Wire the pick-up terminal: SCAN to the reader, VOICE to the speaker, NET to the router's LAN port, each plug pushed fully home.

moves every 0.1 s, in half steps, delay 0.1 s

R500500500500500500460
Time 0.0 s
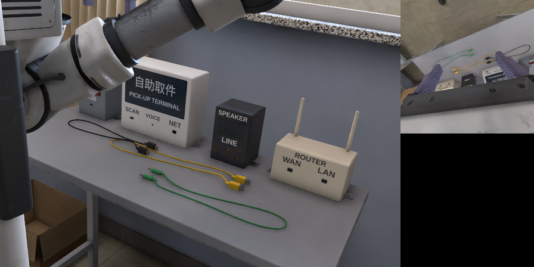C523 R459526454499600500422500563110e516501395

R500508500500500500460
R501520502502502499460
R502540510504510500500
R504562518509522500500
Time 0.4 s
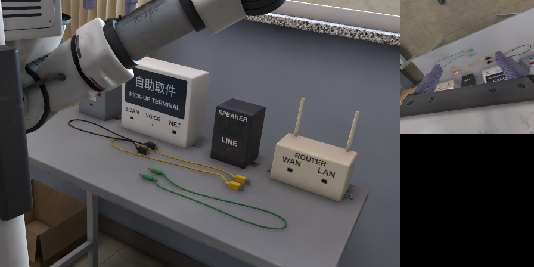C523 R459532456500600501425499566110e517502394

R508576527512530501500e517528490
R510578535516532501500e521540503
R509578544515534500460e518534511
R509576549516534497460e517536523
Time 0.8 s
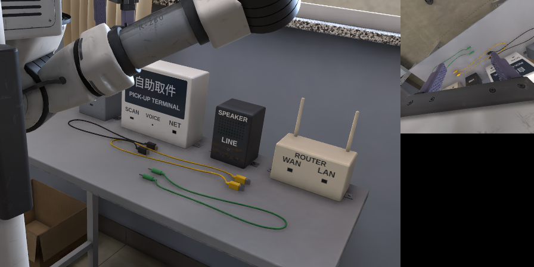C523 R460546462501600510440493580077e521508394

R509574549516534497460e515534528
R510572550516534497460e516542539
R511572552514536496472e510532541
R510572555515536495500e501514539
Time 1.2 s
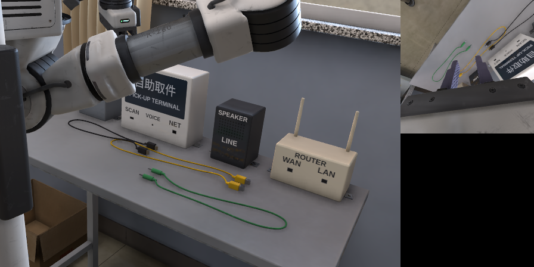C523 R463561472507598519461486591020e524516401

R510570555515536493500e499514547
R510568555515536493500e501526559
R508570556514536491500e497522565
R511570557514536491500
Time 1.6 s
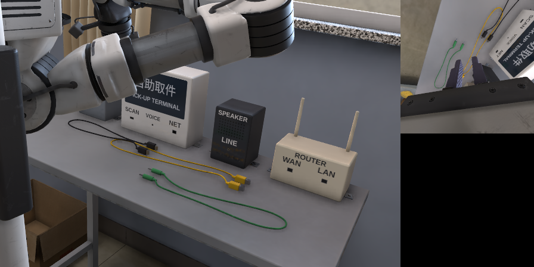C523 R465576484518595524484478596020e524519412

R511568557513538490500
R511568557511538490500
R509568558511538490500
R509570558510538489500
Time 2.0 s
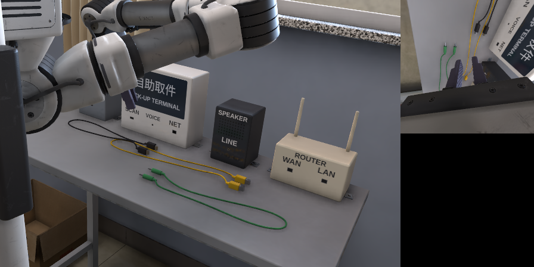C523 R467590495531592525508471595020e519520427

R508570556510538489500
R507570554509538487500
R508572551509538487500
R506574550508538488500
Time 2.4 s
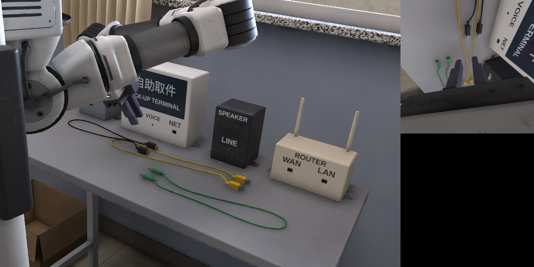C523 R468605506545587520530464588020e512526445

R505572544506536489500e454540572
R503566536506532489500
R504550522505522491500
R501534511
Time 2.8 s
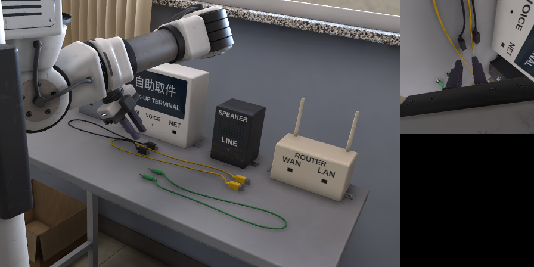C523 R469619513555582512546458579020e504535457

R502518504
R501508502500500500500
R500504500
hold
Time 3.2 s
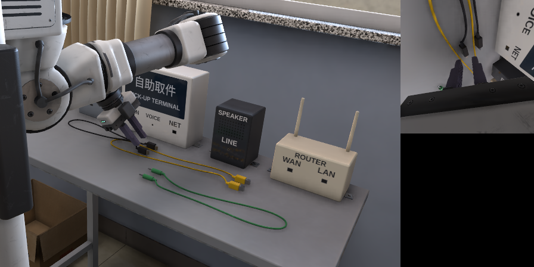C523 R469621513556582511546458578020e503536458

R500500500
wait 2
R500510500500502500500
R500524500
R498532501
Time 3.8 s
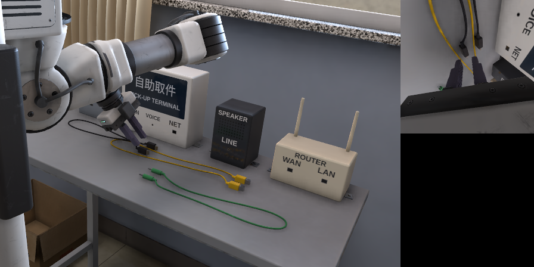C523 R470623513556582511547458578020e503538459

R498526501
R500518500
R503514501
R503510507
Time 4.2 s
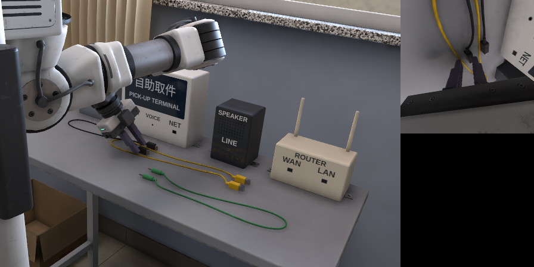C523 R469627513556582511547458578020e502540460

R508508512
R509510515
R508512512
R505512506
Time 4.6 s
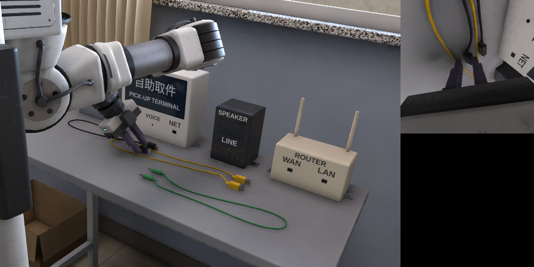C523 R471628516557582511547457577021e502540460

R501510502499500503495
hold
R501504502
hold
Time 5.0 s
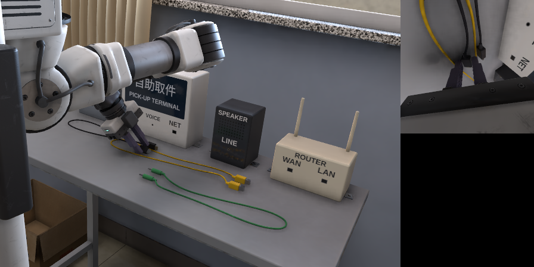C523 R471629517556582511547458577020e502541460

hold
hold
hold
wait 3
R501506502486500509500
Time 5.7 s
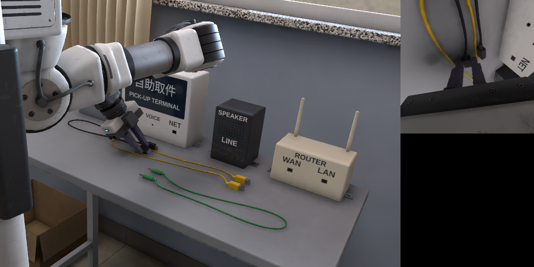C523 R471629517556582511547458577018e502541460

R503508501472500515500
R503510501465500520500
R503512501465500520500
R503514501464500521500
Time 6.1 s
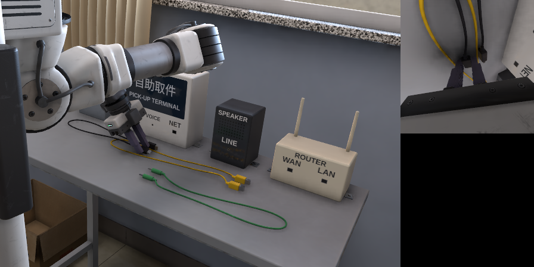C523 R471630517546588495551478583018e502543460

R502514499465500520491
R500508500477500513491
R499500498492500506491
R499490498
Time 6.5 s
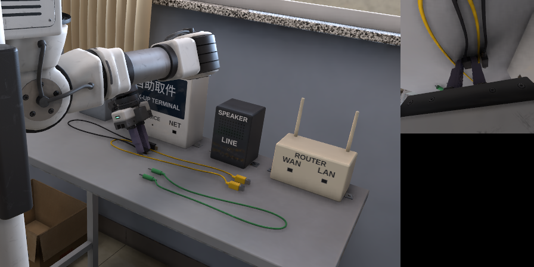C523 R472631517536591478552500585018e500546462

R498480501500498500500
R490464507499492498500
R479452512500482500500
R467448520500472500500
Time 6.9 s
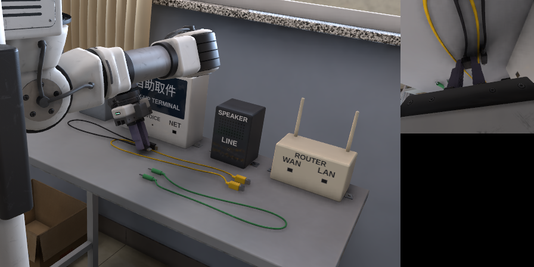C523 R470626518537591479549500587017e500542462

R459454526500464500500
R451462532499460498500
R447470533500460500500
R443476535500460500500
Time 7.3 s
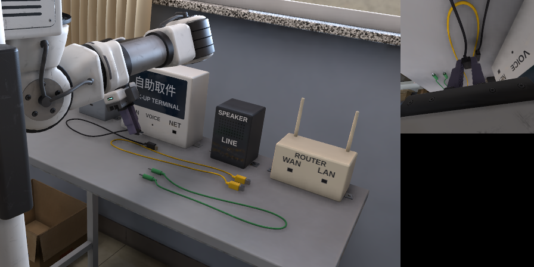C523 R462617523541591489526500597017e494537466

R444482537500460500500
R442486538500458500500
R441490538500458500500
R441492538502460499500
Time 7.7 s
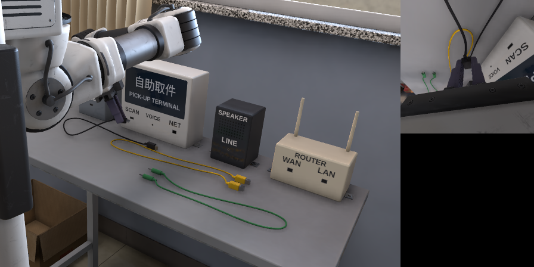C523 R451613531542591501497500600017e487535471

R441494540502460499500
R441496540500460500500
R441498540500458500500e466508518
R441502540500458500500e468514517
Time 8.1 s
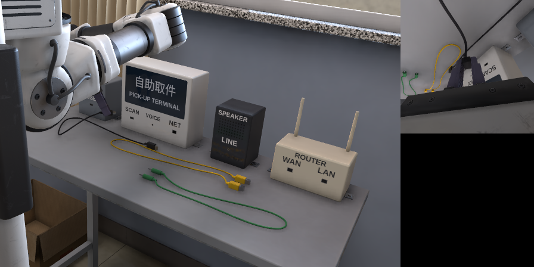C523 R439612540540591513469500595017e479536475

R441504540500460500500e467510515
R442504542501460502500
R442506542503460501500
R443510544502460499500
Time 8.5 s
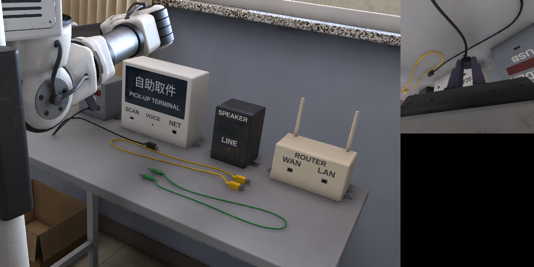C523 R427613548535591524443500582017e473538478

R446514545500460500500
R448516549500458500500
R454518548500460500500
R464522545502468499500
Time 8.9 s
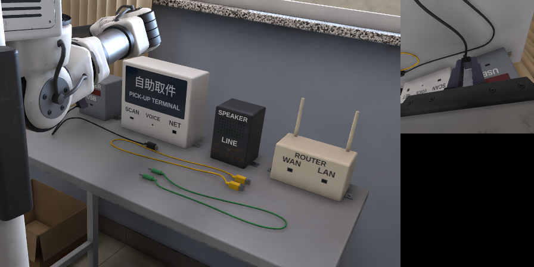C523 R417616558527591532422500563017e465541481

R476524540502476499500
R489520529501486502500
R499512518
R502506508
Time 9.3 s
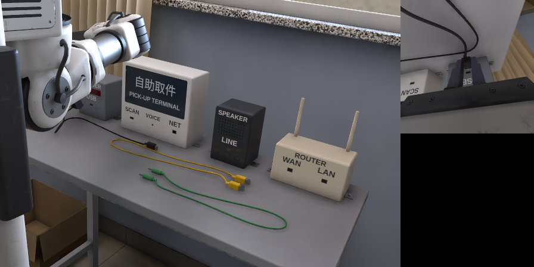C523 R413621565521591536414500551017e462545482

R500502504
hold
hold
hold
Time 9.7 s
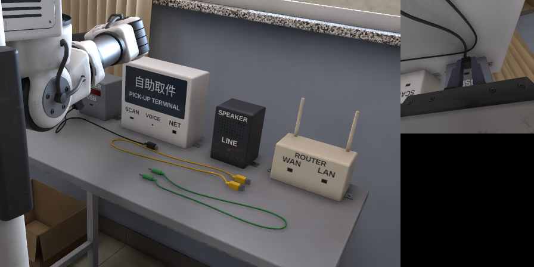C523 R413621566521591536414499551017e462545482

R519502507499500498500
R533504514
R530504517
R515500513
R504500509
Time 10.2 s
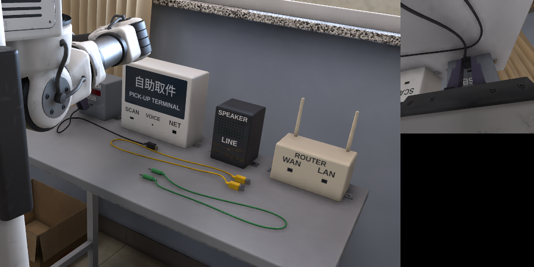C523 R418622568521591536414500551017e463546482

R503500507
R503500507
R504500509
R504500509502500499500
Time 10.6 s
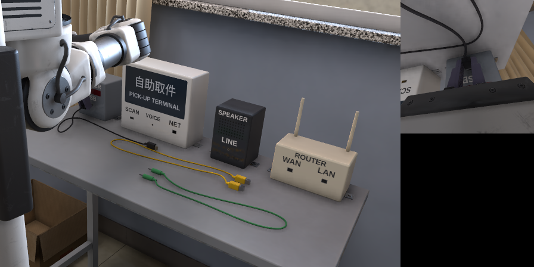C523 R418622570521591536414500551017e462546482

R507500510
hold
hold
hold
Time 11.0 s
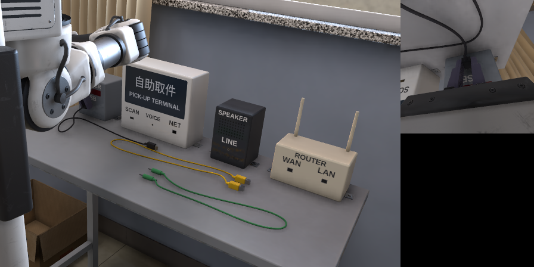C523 R419622571521591536414500551017e462546482

R505500506
R507500510
R509500516504500498500
R511502519
R514502520
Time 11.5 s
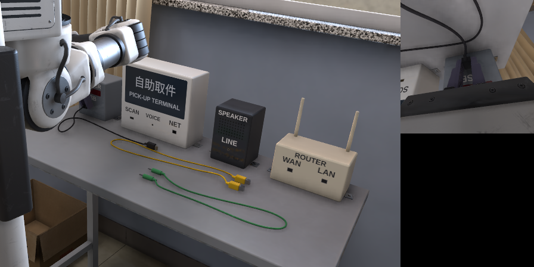C523 R419622572522591536414500551017e461547482

R510502517504500498500
R511502519
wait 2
R508502512
R504500505503500501500
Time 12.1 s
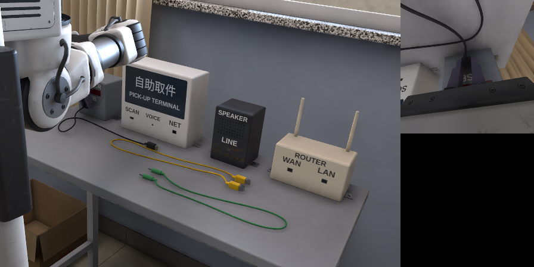C523 R419622572522591536414501551017e461547483

R502500499
R501500497500500500500
R501500497
hold
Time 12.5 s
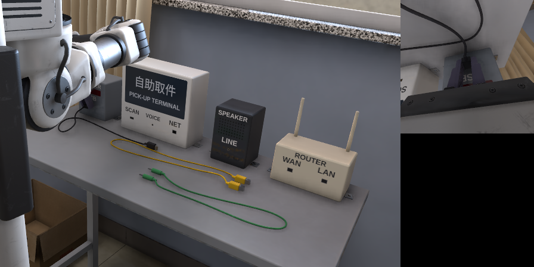C523 R419622572521591536414500550017e462546482

hold
R499500498500500500510
hold
hold
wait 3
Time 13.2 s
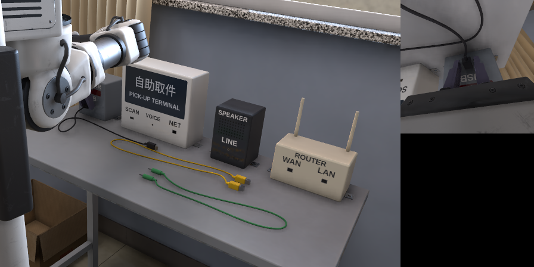C523 R419622571521591536414500551027e462546482

R500496496
R499490494
R503480488500502500500
R510470478
R521464468500510500500
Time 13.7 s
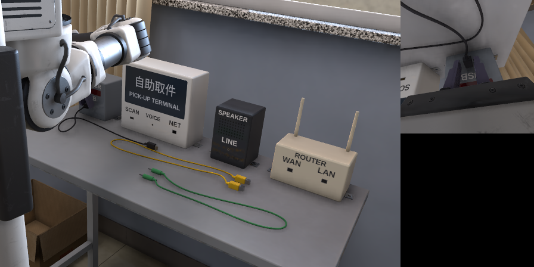C523 R419619570521591536414500551027e465544481

R532466463500520500500
R538474463500530500494
R542480463501536502500
R544484462501538502500
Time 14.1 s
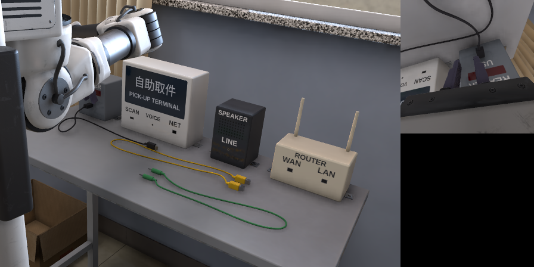C523 R426613562527591533423500563027e471538479

R549486462501538502500
R547490463498538501500
R549492464500538500500
R549494462500538500500
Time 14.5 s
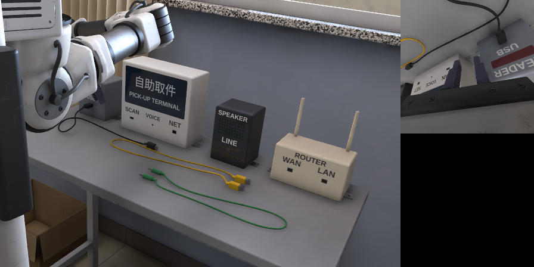C523 R435610554534591525442499582021e477535476

R551494463501538502500
R549496464501538502500
R549498464500538500500e527502487
R549500464500538500500
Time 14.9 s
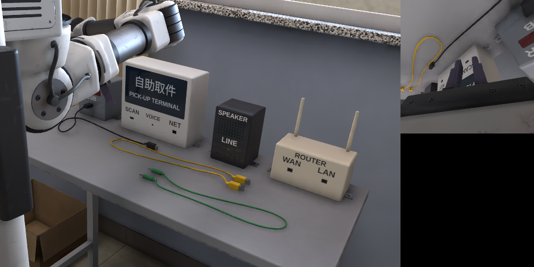C523 R445609547539591517466497594021e483534473

R548502465502538499500
R550504466502538499500
R550504466500540500500
R550506466501538502500
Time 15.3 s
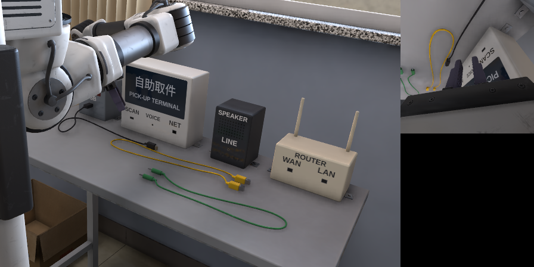C523 R455609539542590507493496600021e488534470

R549508464503538501500
R548510465502538499500
R548512467500538500500
R547518469500538500500
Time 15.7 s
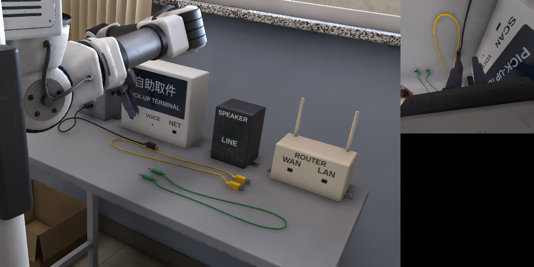C523 R464611532543590496520495598021e494535466

R546522470502538499500
R540526473502536499500
R531528477502532499500
R521528484500524500500
